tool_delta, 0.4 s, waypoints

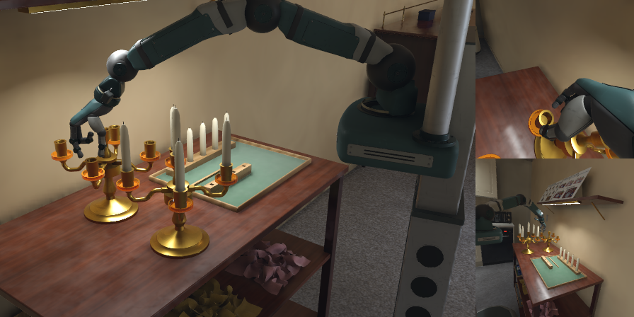R -365 506 1192, 10 98 -17, -97 13 21, 26, tips 15 18 125, 15 75 126, 6 44 74. Base. Camera 1503, 1 40 92, 100 -2 0

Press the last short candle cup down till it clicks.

R497503522500500500499t500501500i500500500m500500500 B500500500
